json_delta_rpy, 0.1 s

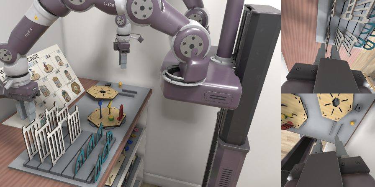R 398 -216 209, 1 0 -100, 50 -87 0, 40. L 548 311 185, -4 -1 -100, -100 0 4, 20. Base. Camera 29 847 625, 22 -86 -46, -96 -27 4

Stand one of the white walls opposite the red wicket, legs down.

{"right": {"position": {"x": -0.2, "y": -0.4, "z": 0.0}}, "left": {"position": {"x": 0.1, "y": -0.1, "z": -0.6}, "rotation": {"roll": -0.2, "pitch": 0.2, "yaw": 0.0}}}
